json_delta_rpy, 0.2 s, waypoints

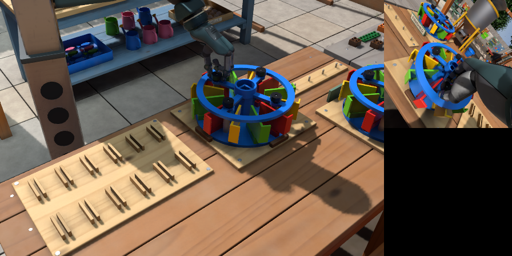R 323 -349 105, 0 0 -100, 58 -82 0, 14, tips 14 26 124, 16 65 126, 6 44 77. Base. Camera -54 -1188 680, 26 72 -64, 94 -34 0

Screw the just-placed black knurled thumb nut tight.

{"arm": {"position": {"x": -1.7, "y": -1.1, "z": 0.0}, "rotation": {"roll": 0.1, "pitch": 0.0, "yaw": -0.1}, "grip": 0.19, "thumb": {"thumb_x": -4.0, "thumb_y": -3.0, "thumb_z": 0.0}, "index": {"index_x": 4.0, "index_y": 3.0, "index_z": 0.0}, "middle": {"middle_x": 0.0, "middle_y": 0.0, "middle_z": -0.8}}}
